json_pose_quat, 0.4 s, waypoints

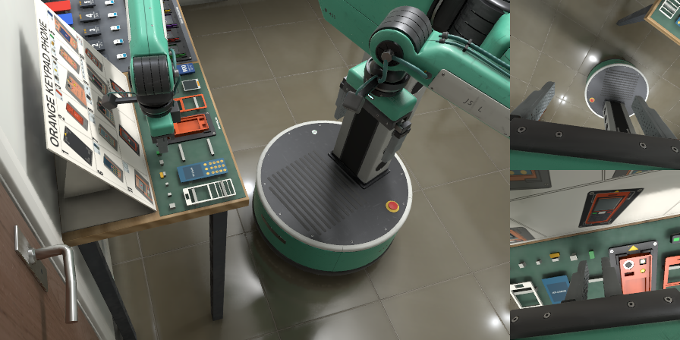R 630 -68 40, -1 -2 -100, -34 -94 2, 19. L 398 269 252, 0 0 -100, 0 -100 0, 110. Base. Camera 928 568 893, -40 -43 -81, -79 61 7
{"right": {"position": [0.630, -0.068, 0.040], "rotation": [0.009, 0.985, -0.174, -0.005], "gripper": 0.019}, "left": {"position": [0.398, 0.269, 0.252], "rotation": [0.000, 1.000, 0.000, -0.001], "gripper": 0.110}, "base": [0.000, 0.000, 0.000]}

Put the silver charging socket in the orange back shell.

{"right": {"position": [0.648, -0.043, 0.022], "rotation": [0.008, 0.985, -0.174, -0.002]}, "left": {"position": [0.398, 0.270, 0.251]}}
